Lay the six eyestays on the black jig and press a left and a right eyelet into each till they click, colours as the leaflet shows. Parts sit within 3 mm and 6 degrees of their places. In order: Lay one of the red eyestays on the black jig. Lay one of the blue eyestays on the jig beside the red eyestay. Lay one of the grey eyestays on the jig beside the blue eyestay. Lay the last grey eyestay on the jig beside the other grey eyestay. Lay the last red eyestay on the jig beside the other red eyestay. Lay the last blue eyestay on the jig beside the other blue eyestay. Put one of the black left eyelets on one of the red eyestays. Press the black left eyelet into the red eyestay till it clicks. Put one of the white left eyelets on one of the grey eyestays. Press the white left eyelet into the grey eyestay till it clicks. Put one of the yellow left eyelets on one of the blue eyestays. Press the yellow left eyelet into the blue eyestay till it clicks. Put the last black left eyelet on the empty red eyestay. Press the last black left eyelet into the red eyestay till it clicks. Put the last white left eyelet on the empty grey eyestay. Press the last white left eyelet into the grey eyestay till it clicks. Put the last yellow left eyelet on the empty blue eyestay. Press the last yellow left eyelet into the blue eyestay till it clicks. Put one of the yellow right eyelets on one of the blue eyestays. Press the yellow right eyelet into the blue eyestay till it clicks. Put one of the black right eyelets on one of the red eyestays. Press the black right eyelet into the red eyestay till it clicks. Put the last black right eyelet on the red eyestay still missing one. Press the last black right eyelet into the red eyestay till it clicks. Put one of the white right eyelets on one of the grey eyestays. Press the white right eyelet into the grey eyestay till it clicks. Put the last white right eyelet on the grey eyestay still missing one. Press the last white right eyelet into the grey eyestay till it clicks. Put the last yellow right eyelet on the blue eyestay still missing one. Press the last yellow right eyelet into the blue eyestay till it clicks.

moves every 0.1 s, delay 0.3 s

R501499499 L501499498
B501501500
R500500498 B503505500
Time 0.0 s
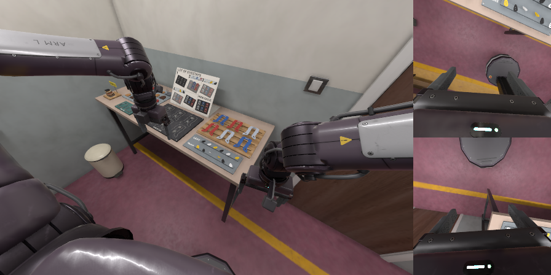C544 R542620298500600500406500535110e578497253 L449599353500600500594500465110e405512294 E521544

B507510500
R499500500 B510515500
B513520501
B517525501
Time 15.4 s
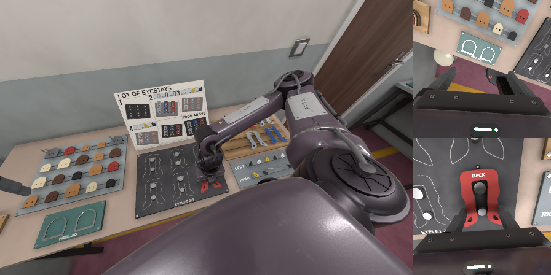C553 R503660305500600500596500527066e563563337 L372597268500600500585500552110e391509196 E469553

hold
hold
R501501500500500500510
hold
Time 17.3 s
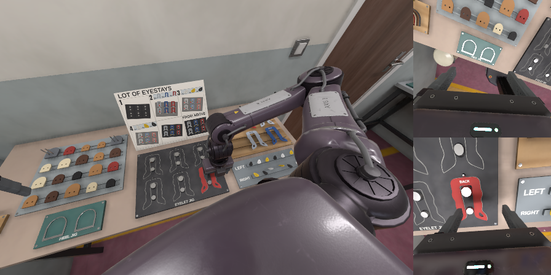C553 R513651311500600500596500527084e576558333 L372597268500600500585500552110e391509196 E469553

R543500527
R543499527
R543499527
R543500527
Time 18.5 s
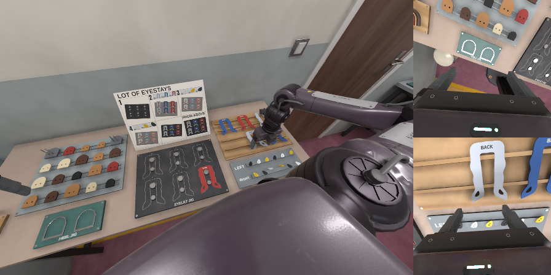C553 R570650350499600500596501527084e613557296 L371596268500600500585500552110e390509196 E469553

R540502525
R534505521
R527507516
R517508510
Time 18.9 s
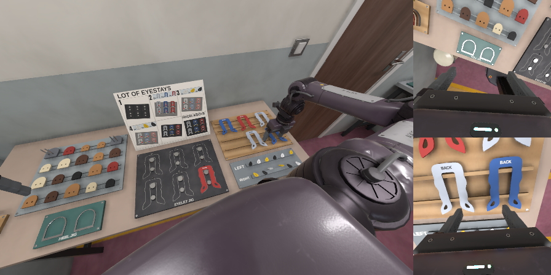C553 R589651362499600499596501527084e613556297 L371596268500600500585500552110e390509196 E469553

R508508504
R503505501
hold
hold
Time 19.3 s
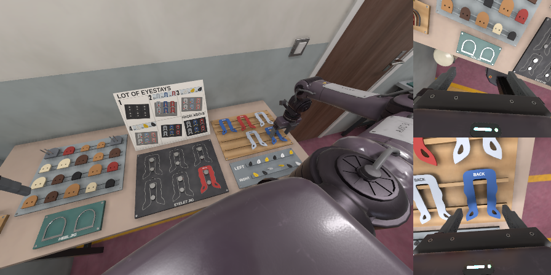C553 R599655369499600499596501527084e610556301 L371596268500600500585500552110e390509196 E469553

hold
hold
R499499498
R498499498
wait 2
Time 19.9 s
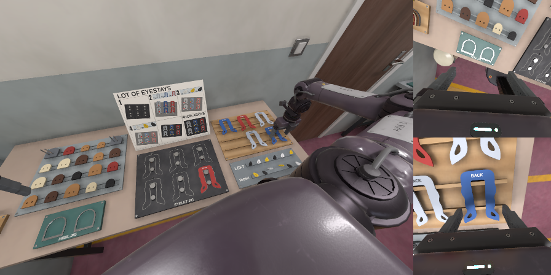C553 R600656369500600500596500527084e610556302 L371596268500600500585500552110e390509196 E469553

hold
R498504498
R498509498
R498509498
R499507499
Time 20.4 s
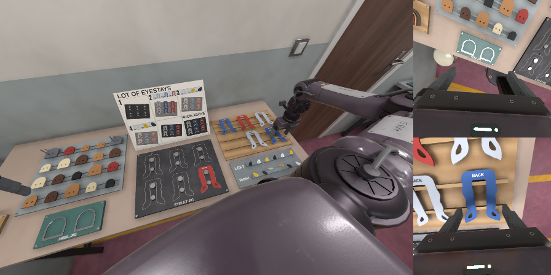C553 R599656369500600500596500527084e610556302 L371596268500600500585500552110e390509196 E469553

hold
R500500498
hold
R500499498500500500471
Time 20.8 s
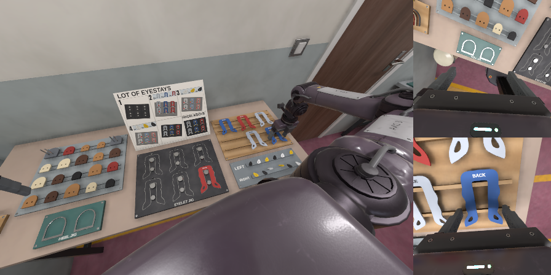C553 R598660369500600500596500527084e609556304 L371596268500600500585500552110e390509196 E469553

hold
hold
hold
hold
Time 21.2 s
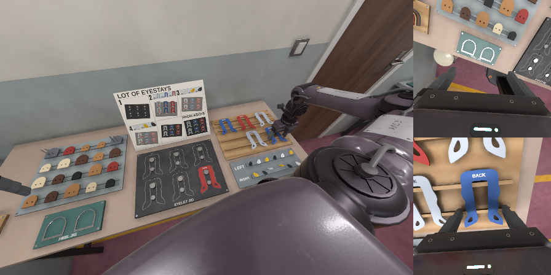C553 R599660369500600500596500527084e609556304 L371596268500600500585500552110e390509196 E469553

hold
hold
hold
R499492499
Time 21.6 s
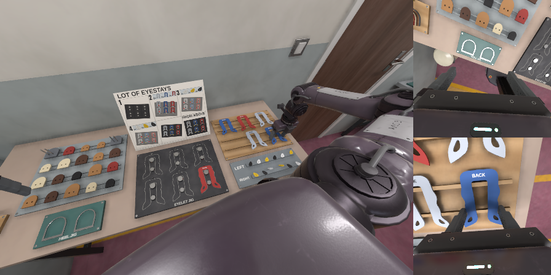C553 R599660369500600500596500527066e609556304 L371596268500600500585500552110e390509196 E469553

R498484498
R489480492
R477479486
R466485479e504502490
R458492474e503503493
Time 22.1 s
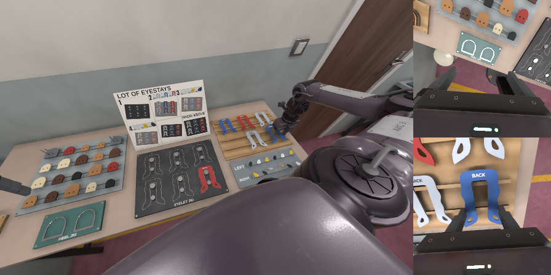C553 R598656368500600500596500527066e610556302 L371596268500600500585500552110e390509196 E469553

R454496473e500503497
R453498473
R453499473
R454500472
